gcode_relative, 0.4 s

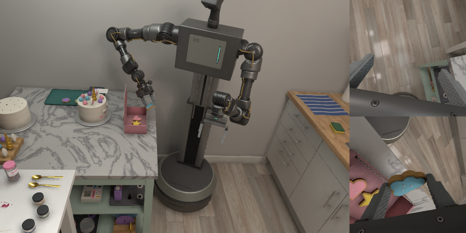R 183 -305 960, 15 52 -84, -4 85 52, 60. L 521 169 1099, 53 0 -85, 1 -100 0, 110. Base. Camera 1569 238 1953, -78 -20 -59, -32 94 10

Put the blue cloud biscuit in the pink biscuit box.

T1 G91 G1 X88.9 Y-17.7 Z-22.7 A-19.4 B-11.4 C1.3 S58.1
